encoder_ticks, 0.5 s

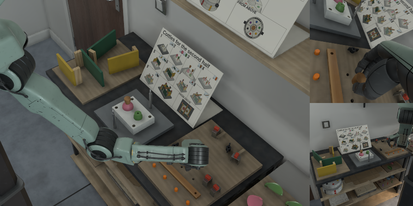R joints 59 34 67 39 -104 -92, 470 -418 88, 1 1 -100, 75 66 2, 22, tips 20 34 149, 31 75 150, 8 75 150, -13 51 67. Torso joints 764. Camera -315 -942 1434, 51 46 -73, 67 -75 0
2721,2431,2806,2487,863,1002,22,20,34,149,31,75,150,8,75,150,-13,51,67,764

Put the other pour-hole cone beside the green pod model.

2634,2272,3104,2497,866,1241,7,20,44,146,31,70,148,8,71,148,-13,51,67,764
